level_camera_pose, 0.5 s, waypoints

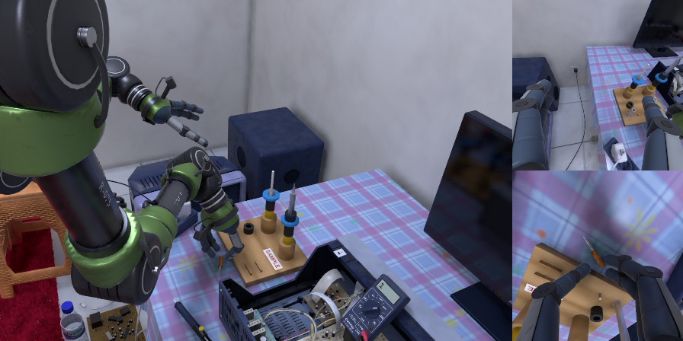R -47 760 752, 2 100 4, -89 0 45, 20, tips 0 -19 146, 12 18 146, -12 18 146. L -117 550 976, 85 50 18, 21 0 -98, 126, tips 0 75 146, 12 -74 147, -12 -74 146. Base. Camera 800, 3 57 82, 100 -5 0
R488690438502600504411500545020t500500500i500500500m500500500 L471637494585550518521500402126t500500500i500500500m500500500 B500500500

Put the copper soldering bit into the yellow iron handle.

R488696438503600507410500545019
